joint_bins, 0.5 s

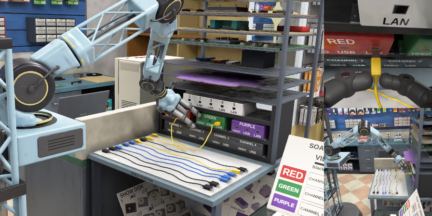R joints 17 57 43 102 57 -40 18, 899 157 127, 70 -3 -72, 1 -100 5, 7, tips 0 -19 158, 30 94 176, 0 12 160, -30 95 176. Torso joints 630. Base. Camera -443 -998 579, 71 67 -23, 69 -72 3

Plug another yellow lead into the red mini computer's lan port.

127 129 127 124 131 132 125 0 128 128 128 128 128 128 128 128 128 128 128 128 128 128 128 128
